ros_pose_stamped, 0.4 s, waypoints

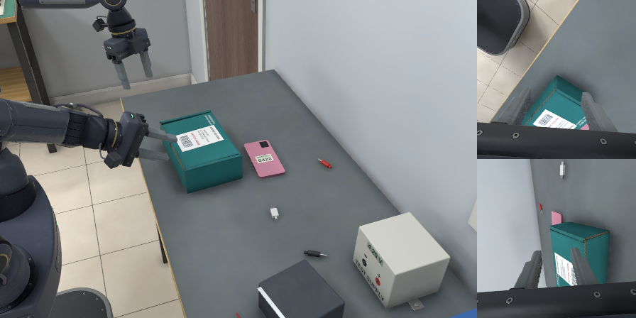R 474 -50 157, 87 4 -50, -50 -2 -87, 40. L 461 235 192, 9 -15 -98, 84 54 0, 70. Base. Camera 347 -945 810, 25 75 -61, 94 -33 -2
right_pose: {position: {x: 0.4738, y: -0.0501, z: 0.1569}, orientation: {x: -0.627, y: 0.597, z: -0.345, w: 0.363}}
right_gripper: {position: 0.0402}
left_pose: {position: {x: 0.4615, y: 0.2349, z: 0.1924}, orientation: {x: 0.476, y: 0.875, z: -0.042, w: 0.077}}
left_gripper: {position: 0.0703}
base: {forward: 0.0000, left: 0.0000, turn_left: 0.000}

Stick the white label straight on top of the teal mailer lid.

finished: true
